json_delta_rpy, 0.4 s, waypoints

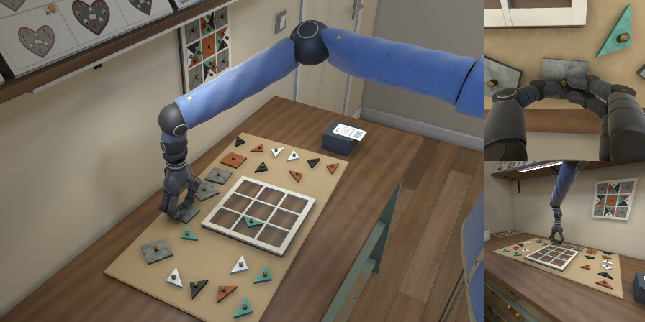R 955 -220 22, -1 0 -100, 26 96 0, 10, tips 0 -17 158, 15 15 160, -15 15 159. Base. Camera 444 764 1004, 24 -77 -58, -96 -29 -1

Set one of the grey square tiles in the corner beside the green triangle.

{"arm": {"position": {"x": -0.6, "y": -0.1, "z": -2.7}, "rotation": {"roll": -0.2, "pitch": 0.2, "yaw": -0.4}, "grip": 0.02, "thumb": {"thumb_x": 0.0, "thumb_y": -0.5, "thumb_z": 0.9}, "index": {"index_x": 0.0, "index_y": -1.2, "index_z": 0.8}, "middle": {"middle_x": 0.0, "middle_y": -7.2, "middle_z": 0.9}}, "base": {"forward": 0.2, "left": -0.1, "turn_left": 0.0}}
